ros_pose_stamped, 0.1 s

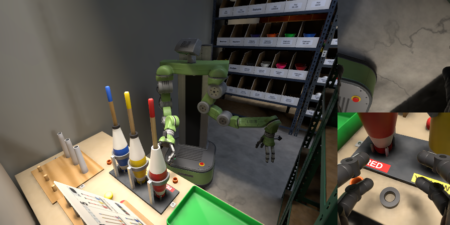R 641 -24 701, 90 5 -44, 6 -100 0, 55, tips 19 -36 147, 18 35 146, -18 36 147, -18 -35 147. L 187 561 513, 0 0 -100, 94 33 0, 126, tips 18 74 147, 18 -74 147, -18 -74 147, -18 74 147. Base. Camera 1274 258 1341, -84 -31 -45, -32 95 -5
right_pose: {position: {x: 0.6409, y: -0.0244, z: 0.7008}, orientation: {x: -0.849, y: -0.023, z: -0.528, w: 0.015}}
right_gripper: {position: 0.0553}
right_thumb: {thumb_x: 0.0186, thumb_y: -0.0359, thumb_z: 0.1467}
right_index: {index_x: 0.0184, index_y: 0.0355, index_z: 0.1465}
right_middle: {middle_x: -0.0184, middle_y: 0.0361, middle_z: 0.1468}
right_ring: {ring_x: -0.0184, ring_y: -0.0353, ring_z: 0.1468}
left_pose: {position: {x: 0.1871, y: 0.5612, z: 0.5128}, orientation: {x: 0.580, y: 0.815, z: -0.001, w: 0.002}}
left_gripper: {position: 0.1261}
left_thumb: {thumb_x: 0.0184, thumb_y: 0.0740, thumb_z: 0.1466}
left_index: {index_x: 0.0184, index_y: -0.0741, index_z: 0.1465}
left_middle: {middle_x: -0.0184, middle_y: -0.0741, middle_z: 0.1465}
left_ring: {ring_x: -0.0184, ring_y: 0.0741, ring_z: 0.1465}
base: {forward: 0.0000, left: 0.0000, turn_left: 0.000}

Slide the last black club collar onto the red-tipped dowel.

right_pose: {position: {x: 0.6402, y: -0.0156, z: 0.6711}, orientation: {x: -0.846, y: -0.034, z: -0.532, w: 0.021}}
right_gripper: {position: 0.0559}
right_thumb: {thumb_x: 0.0186, thumb_y: -0.0355, thumb_z: 0.1467}
right_index: {index_x: 0.0184, index_y: 0.0358, index_z: 0.1465}
right_middle: {middle_x: -0.0184, middle_y: 0.0356, middle_z: 0.1461}
right_ring: {ring_x: -0.0184, ring_y: -0.0355, ring_z: 0.1467}
left_pose: {position: {x: 0.1869, y: 0.5612, z: 0.5128}, orientation: {x: 0.580, y: 0.815, z: -0.001, w: 0.002}}
base: {forward: 0.0001, left: -0.0002, turn_left: 0.000}
